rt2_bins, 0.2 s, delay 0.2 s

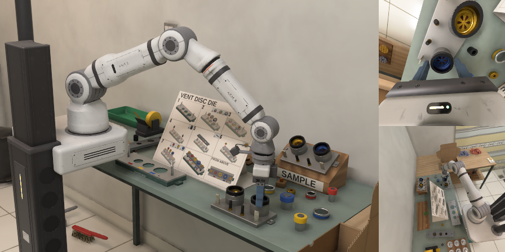R 280 -616 64, 0 1 -100, 83 56 1, 64. Base. Camera -839 -1476 740, 65 69 -30, 73 -68 2

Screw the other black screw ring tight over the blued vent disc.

0 128 129 128 128 128 212 106 128 128 128
